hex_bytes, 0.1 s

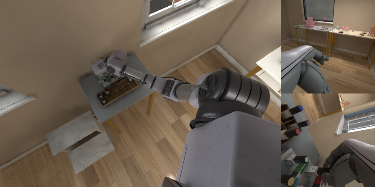R -261 726 469, -34 80 49, -84 -3 -54, 9, tips 14 34 124, 21 58 125, 5 58 125, -12 43 55, -28 40 51. L -477 621 -320, -62 77 13, 32 9 94, 96, tips 15 12 123, 26 -105 124, 5 -106 125, -16 -106 122, -40 -102 103. Base. Camera 1654, 0 92 39, 100 0 0

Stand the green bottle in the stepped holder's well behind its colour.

818805824800800800FFF800800800800800800800800800800800800800800800800800800800800800000800800800800800800800800800800800800800800800800800800
